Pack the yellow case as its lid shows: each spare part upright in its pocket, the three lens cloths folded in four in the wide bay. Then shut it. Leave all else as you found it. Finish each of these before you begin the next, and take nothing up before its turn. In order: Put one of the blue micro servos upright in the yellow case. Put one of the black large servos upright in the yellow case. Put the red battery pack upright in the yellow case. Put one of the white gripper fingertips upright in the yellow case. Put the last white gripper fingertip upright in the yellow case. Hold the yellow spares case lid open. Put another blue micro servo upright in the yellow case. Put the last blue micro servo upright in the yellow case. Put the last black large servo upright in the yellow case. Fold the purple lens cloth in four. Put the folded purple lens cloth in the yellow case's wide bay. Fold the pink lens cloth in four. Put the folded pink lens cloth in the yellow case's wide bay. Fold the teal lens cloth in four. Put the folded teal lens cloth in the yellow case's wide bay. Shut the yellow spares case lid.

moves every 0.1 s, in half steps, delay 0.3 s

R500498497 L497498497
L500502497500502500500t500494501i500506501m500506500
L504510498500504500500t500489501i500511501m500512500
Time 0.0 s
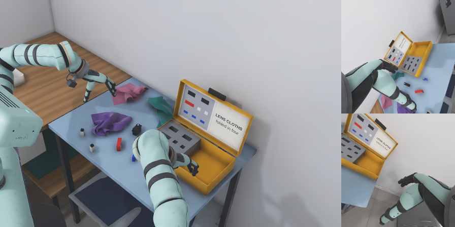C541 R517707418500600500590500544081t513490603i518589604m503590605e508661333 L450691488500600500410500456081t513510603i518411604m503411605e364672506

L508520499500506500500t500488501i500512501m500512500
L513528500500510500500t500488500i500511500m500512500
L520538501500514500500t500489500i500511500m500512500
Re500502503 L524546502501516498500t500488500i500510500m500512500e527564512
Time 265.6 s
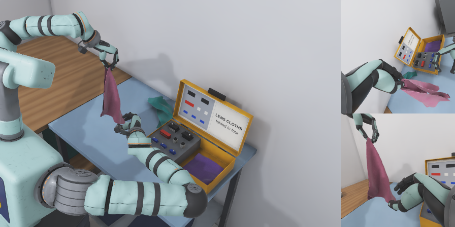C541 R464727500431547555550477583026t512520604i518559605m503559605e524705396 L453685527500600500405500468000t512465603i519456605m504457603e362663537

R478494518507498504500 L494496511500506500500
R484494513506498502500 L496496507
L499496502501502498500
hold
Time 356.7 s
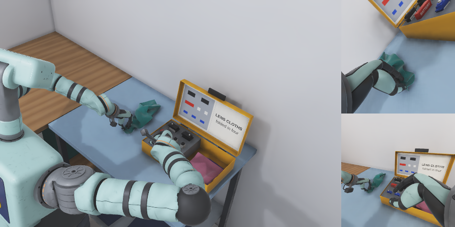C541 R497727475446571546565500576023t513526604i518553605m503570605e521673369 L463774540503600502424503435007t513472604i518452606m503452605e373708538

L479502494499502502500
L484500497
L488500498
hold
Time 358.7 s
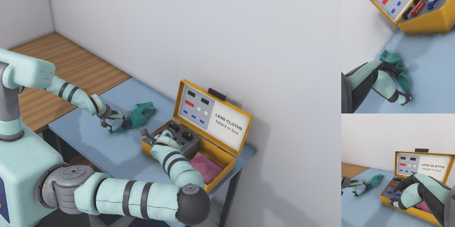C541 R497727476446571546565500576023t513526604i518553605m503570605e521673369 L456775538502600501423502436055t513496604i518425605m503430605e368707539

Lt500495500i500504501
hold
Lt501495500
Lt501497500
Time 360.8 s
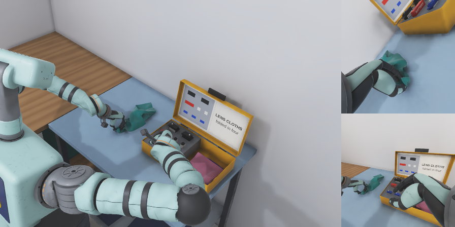C541 R497727476446571546565500576023t513526604i518553605m503570605e521673369 L456775538502600501423502436013t514471603i518447604m504445604e368707539

Lt500497499i500503500m500502500
Li500503500
Lt500498500m500501500
Lt500498500i500503500m500502500
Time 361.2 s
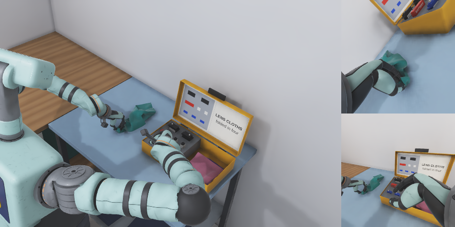C541 R497727476446571546565500576023t513526604i518553605m503570605e521673369 L456775538502600501423502436007t514468602i518450604m504448604e368707539

Lt500498500
hold
Lt500500501i500501500
hold
Lt500494498i500505498m500503499
Lt501487495i499510497m500505499
Lt501486494i499511496m500506498
Lt502486494
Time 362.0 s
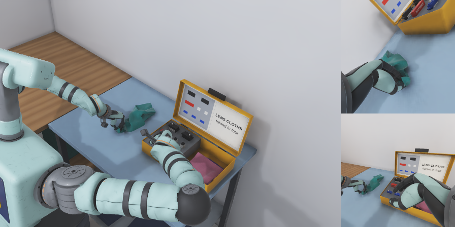C541 R497727476446571546565500576023t513526604i518553605m503570605e521673369 L456775538502600501423502436002t513466603i518453604m504452604e368707539

hold
Li499510496
Lt502486494m501504499
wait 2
Lt502485494i500511496
hold
L498494499m500505498
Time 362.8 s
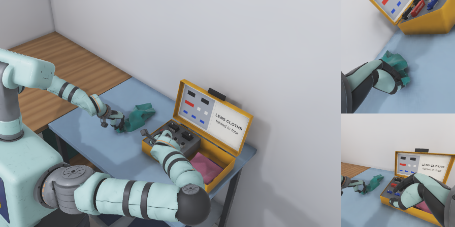C541 R497727476446571546565500576023t513526604i518553605m503570605e521673370 L456775538502600501423502436000t512466603i517454604m504454604e368707539

L498492499
L500484500i500512495
L498474499t502485494
L496470499499500502500m500502499
L496468499
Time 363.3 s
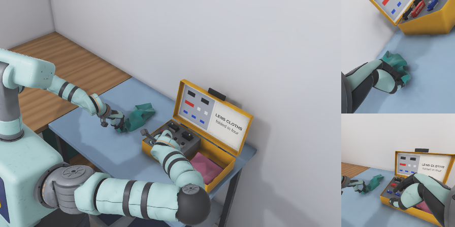C541 R497727476446571546565500576023t513526604i518553605m503570605e521673369 L456773538502600501423502436000t512464603i517453605m504457603e368706539

L498468499t503486494
L498470499500500503500
L497474497
L498478499
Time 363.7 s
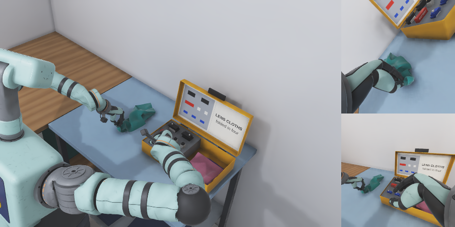C541 R497727476446571546565500576023t513526604i518553605m503570605e521673369 L456767538501600500423501436000t512463602i518453605m504458602e367703540

L498484499
hold
hold
hold
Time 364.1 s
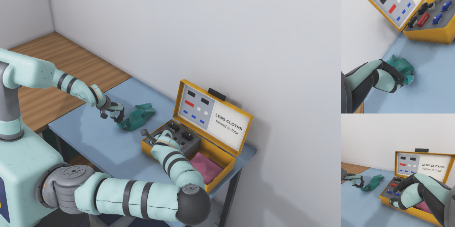C541 R497727476446571546565500576023t513526604i518553605m503570605e521673369 L456763538500600501423500436000t512463602i518453605m504458602e367700540

hold
hold
L500498500
L502500501
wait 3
L497488497
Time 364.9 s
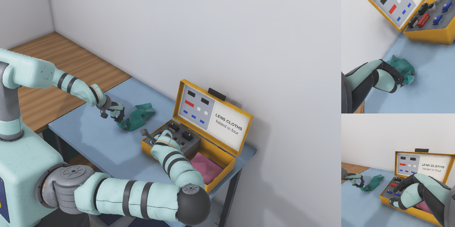C541 R497727476446571546565500576023t513526604i518553605m503570605e521673369 L456763538500600500423500436000t512462602i518453605m504458602e368700540

L497480497500502500500
L497472497
L497464497498502499500
L497454497498504499500
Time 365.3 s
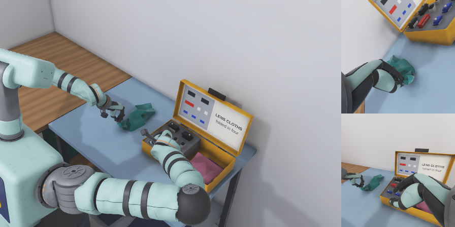C541 R497727476446571546565500576023t513526604i518553605m503570605e521673369 L456760538500600501422500437000t512462602i518453605m504458602e367699541

L497446497500504500500
L498436496500504500500
L497430495500506500500e497454500
L495426496500506500500
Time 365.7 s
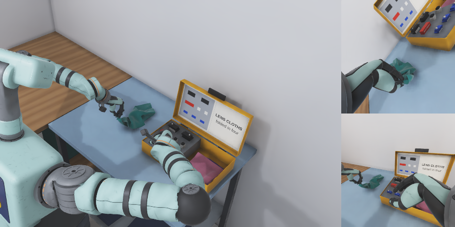C541 R497727476446571546565500576023t513526604i518553605m503570605e521673369 L456752537500600500421500439000t512462602i518453605m504458602e366694541

L495426496500504500500
L497428495499506502500
L495428496499506502500
L495426493500508500500
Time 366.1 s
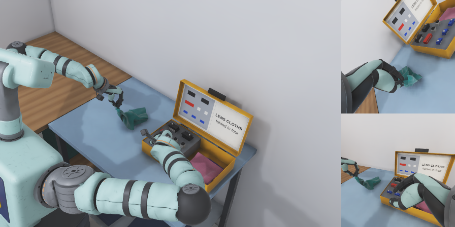C541 R497727476446571546565500576023t513526604i518553605m503570605e521673369 L455736537501600500419501442000t512462602i518453605m504458602e364684541

L494426492500510500500
L493428489500512500500
L493426489500512500500i499513495
L492426491500512500500
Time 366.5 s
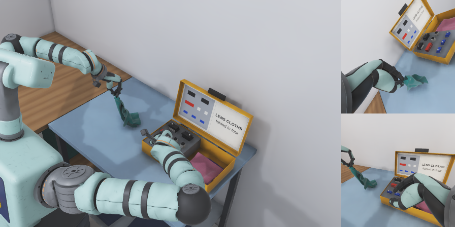C541 R497727476446571546565500576023t513526604i518553605m503570605e521673369 L455721535500600500415500447000t512462602i518453605m504458602e362676540

L492428491500512500500
L493428489500512500500i497513494
L493428489500512500500m500502499
L494436492499512502500
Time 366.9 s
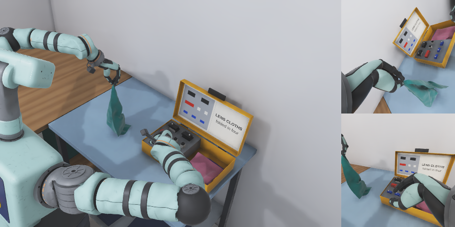C541 R497727476446571546565500576023t513526604i518553605m503570605e521673369 L453705534500600500411500455000t512461602i520454605m504458603e360669539

L495444491497510500500
L495452493500508500500
L495460496501506498500
L497470495500504500500
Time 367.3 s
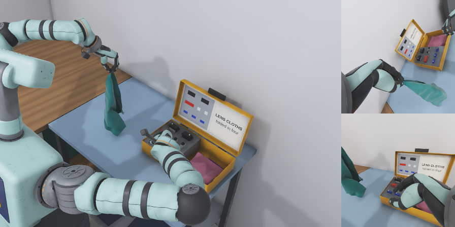C541 R497727476446571546565500576023t513526604i518553605m503570605e521673369 L452691531500600499407500463000t511461602i517453605m504458603e359663537

L497478495500504500500
L497488497
hold
hold
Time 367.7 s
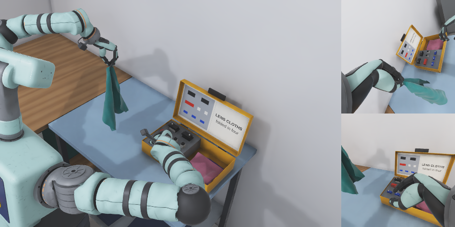C541 R497727476446571546565500576023t513526604i518553605m503570605e521673369 L452685531500600500406500467000t511461602i517453605m504458603e360661536

hold
hold
hold
hold
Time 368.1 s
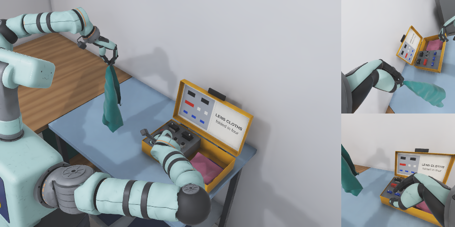C541 R497727476446571546565500576023t513526604i518553605m503570605e521673369 L452685531500600500406500467000t511461602i517453605m504458603e360661536

hold
hold
hold
hold
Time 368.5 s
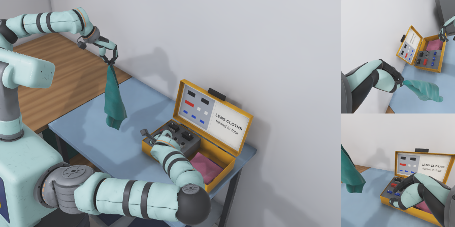C541 R497727476446571546565500576023t513526604i518553605m503570605e521673369 L452685531500600500406500467000t511461602i517453605m504458603e359661536

hold
hold
hold
hold
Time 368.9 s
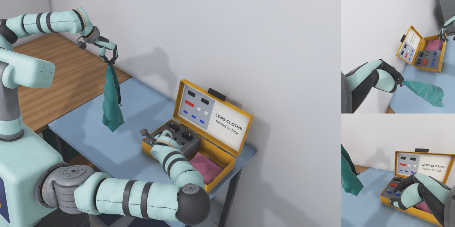C541 R497727476446571546565500576023t513526604i518553605m503570605e521673369 L452685531500600500406500467000t511461602i517453605m504458603e359661536

hold
hold
hold
hold
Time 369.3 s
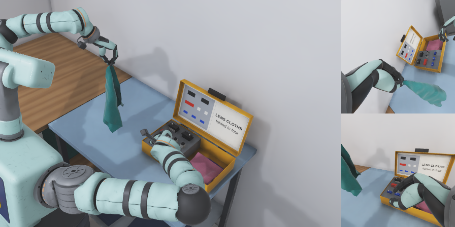C541 R497727476446571546565500576023t513526604i518553605m503570605e521673369 L452685531500600500406500467000t511461602i517453605m504458603e360661536

hold
hold
hold
hold
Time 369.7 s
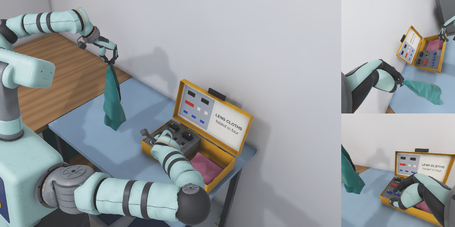C541 R497727476446571546565500576023t513526604i518553605m503570605e521673369 L452685531500600500406500467000t511461602i517453605m504458603e360661536

hold
hold
hold
hold
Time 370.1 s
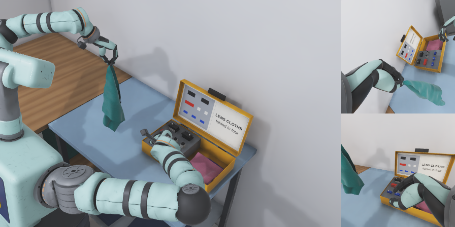C541 R497727476446571546565500576023t513526604i518553605m503570605e521673369 L452685531500600500406500467000t511461602i517453605m504458603e360661536

hold
hold
hold
hold
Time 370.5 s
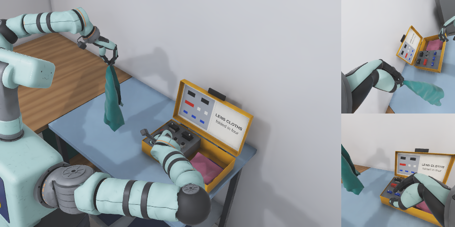C541 R497727476446571546565500576023t513526604i518553605m503570605e521673369 L452685531500600500406500467000t511461602i517453605m504458603e360661536

hold
hold
hold
hold
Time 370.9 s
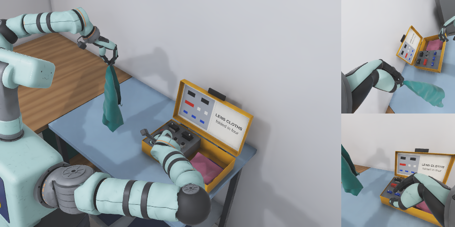C541 R497727476446571546565500576023t513526604i518553605m503570605e521673369 L452685531500600500406500467000t511461602i517453605m504458603e360661536

hold
hold
hold
hold
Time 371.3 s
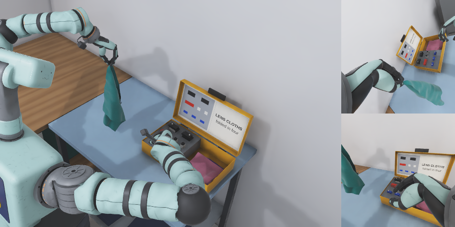C541 R497727476446571546565500576023t513526604i518553605m503570605e521673369 L452685531500600500406500467000t511461602i517453605m504458603e360661536

hold
hold
hold
hold
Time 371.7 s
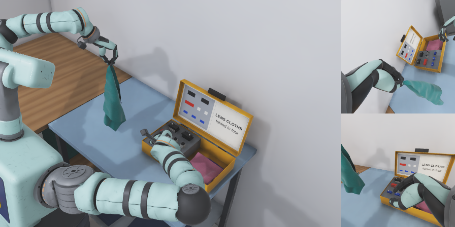C541 R497727476446571546565500576023t513526604i518553605m503570605e521673369 L452685531500600500406500467000t511461602i517453605m504458603e360661536

hold
hold
hold
hold
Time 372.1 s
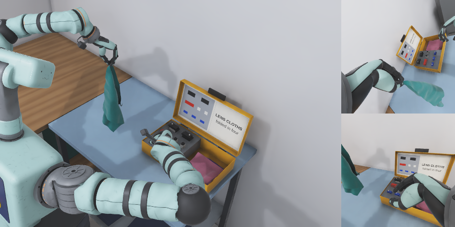C541 R497727476446571546565500576023t513526604i518553605m503570605e521673369 L452685531500600500406500467000t511461602i517453605m504458603e360661536

hold
hold
hold
hold
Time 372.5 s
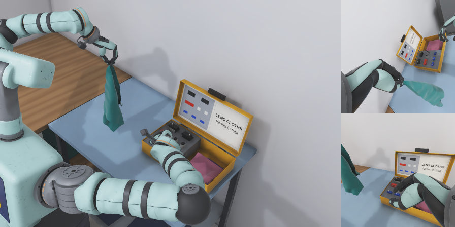C541 R497727476446571546565500576023t513526604i518553605m503570605e521673369 L452685531500600500406500467000t511461602i517453605m504458603e360661536

hold
hold
hold
hold
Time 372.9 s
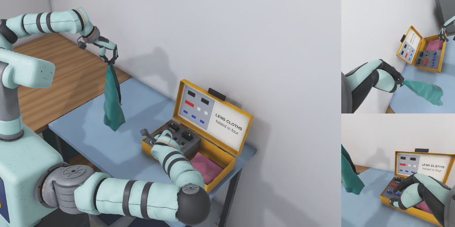C541 R497727476446571546565500576023t513526604i518553605m503570605e521673369 L452685531500600500406500467000t511461602i517453605m504458603e360661536

hold
hold
hold
R496496502500498500500t500495500i500505500m500490500 L497496497500502500500
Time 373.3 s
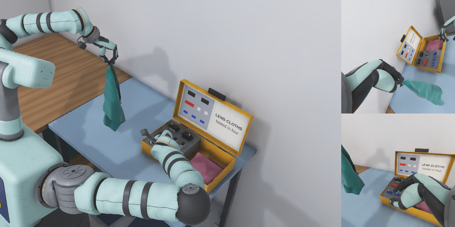C541 R497727476446571546565500576023t513526604i518553605m503570605e521673369 L452685531500600500406500467000t511461602i517453605m504458603e360661536

R493496505503494500500 L495496496500504500500
R491496508504492501500m500490500 L494496495500508500500
R490496510504490501500 L492494494500510500500
R487496513506486499500 L491494492500512500500
R485496516507482501500 L490494490500514500500
R481496520507480501500 L489494488500518500500
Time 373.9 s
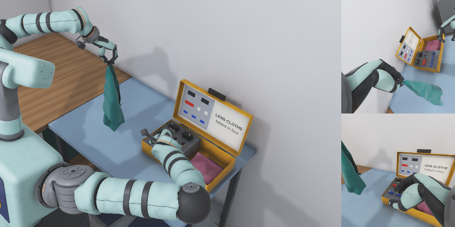C541 R496727477444570545561499579025t513521604i518557605m503559605e522673371 L451684530500600500404500472000t511461602i517453605m504458603e359661536

R480494525510478500500 L489494488500520500500
R480494525510476500500 L489494488500520500500
R480494525510476500500 L489494488498520499500
R481494523510478500500 L486494489498520499500
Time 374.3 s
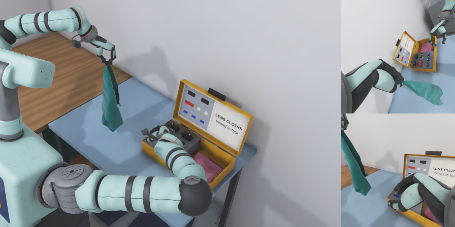C541 R492727482436566539547494588024t513521604i518558605m503558605e522670378 L449683528500600500401500485000t511461602i517453605m504458603e357663537

R479494522507478501500 L486494489500520500500
R479496522507478501500 L489492485500522500500
R480496525510476500500 L490492487499522502500
R480494525510476500500 L489494488499520502500
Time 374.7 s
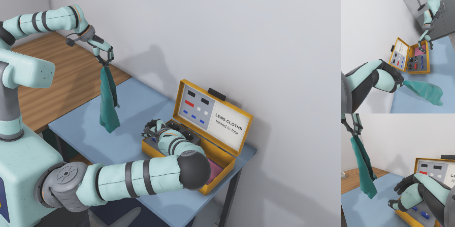C541 R488726487430564533533488594024t513521604i518558605m503558605e520661392 L447683526501600500400501499000t511461602i517453605m504458603e356664537

R479494522509478502500 L487494487500520500500
R479496522509478502500 L487494487500520500500
R478496523510476500500 L489494485500520500500
R478494523510476500500 L490494487500520500500
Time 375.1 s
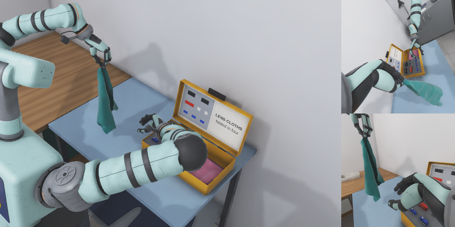C541 R484725492425562523516482597024t513521604i518558605m503558605e519660402 L445682523500600500401500515000t511461602i517453605m504458603e355665538

R481494523510478500500 L490492487500522500500
R481494523510478500500 L489494485500522500500
R478494523509478502500 L487494487500520500500
R478494523509478502500 L489492488500520500500
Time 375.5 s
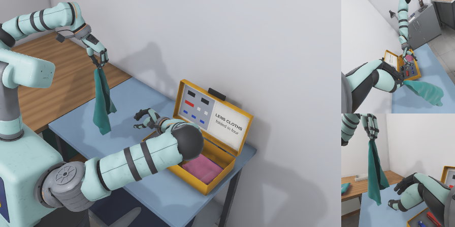C541 R479725497421560514498475597024t513521604i518558605m503558605e517663412 L443681521500600500405500530000t511461602i517453605m504458603e356667538

R479494522510478500500 L490492487500520500500
R482496522510480500500 L490494487500518500500
R485496519507482501500 L492496488499516502500
R487494513506486499500 L493496489499514502500
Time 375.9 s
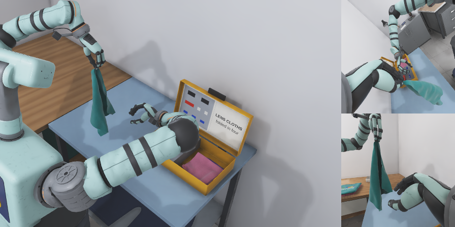C541 R475724502419558503481469593024t513521604i518558605m503558605e515666422 L441680518500600500411500545000t511461602i517453605m504458603e356667538

R488494508504488501500 L494496492500510500500
R491496508504492501500 L495496493500508500500
R493496505503494500500 L495496493500506500500
hold
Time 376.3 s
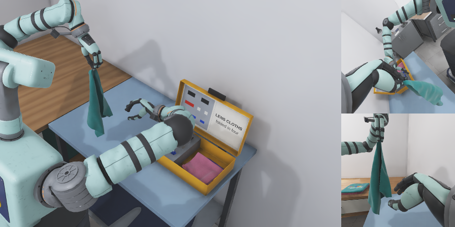C541 R472724507419558495468464588024t513521604i518558605m503558605e512669428 L439680516500600500417500556000t511461602i517453605m504458603e357668538

R498498499
hold
hold
hold
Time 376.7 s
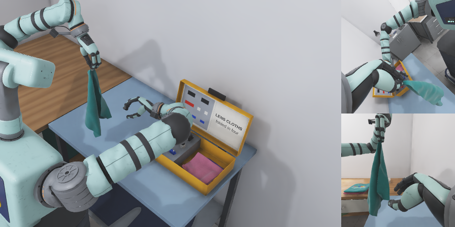C541 R471723508419558493466463586024t513521604i518558605m503558605e511670430 L439680516500600500419500558000t511461602i517453605m504458603e357668538

hold
hold
hold
hold
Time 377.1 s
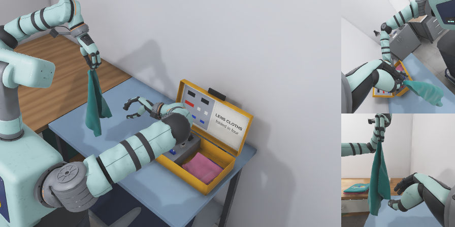C541 R471724508419558493466463586024t513521604i518558605m503558605e511670430 L439680516500600500419500558000t511461602i517453605m504458603e357668538

R501496496 L501496496
hold
hold
R498496496
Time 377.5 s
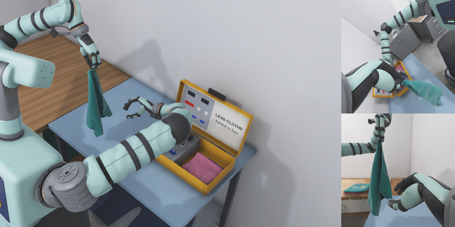C541 R471724508419558493466463586024t513521604i518558605m503558605e511670430 L439680516500600500418500558000t511461602i517453605m504458603e357668538

hold
hold
hold
hold
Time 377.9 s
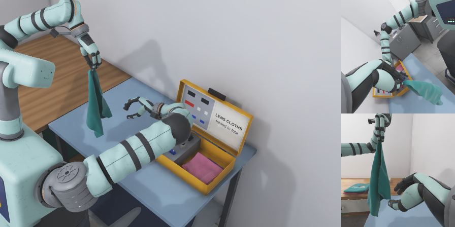C541 R471723507419558493466463586024t513521604i518558605m503558605e512670429 L439680516500600500419500558000t511461602i517453605m504458603e357668538

hold
hold
hold
hold
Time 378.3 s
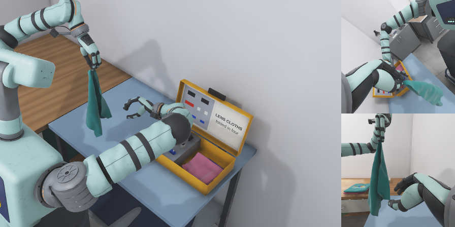C541 R471723507419558493466463586024t513521604i518558605m503558605e512670429 L439680516500600500418500558000t511461602i517453605m504458603e357668538

hold
hold
hold
hold
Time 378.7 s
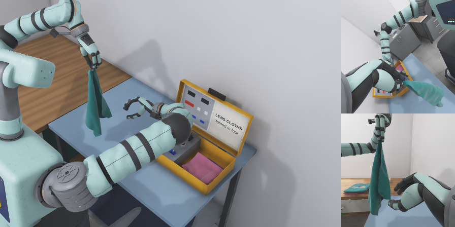C541 R471723507419558493466463586024t513521604i518558605m503558605e512670429 L439680516500600500418500558000t511461602i517453605m504458603e357668538

hold
hold
hold
hold
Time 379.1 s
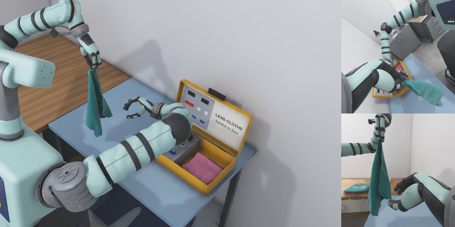C541 R471723507419558493466463586024t513521604i518558605m503558605e512670429 L439680516500600500418500558000t511461602i517453605m504458603e357668538

hold
R490502500t500503500i500497500m500496500
R480506502502500501500i500499500m500499500
R468510505t500508498i500496499m500498499
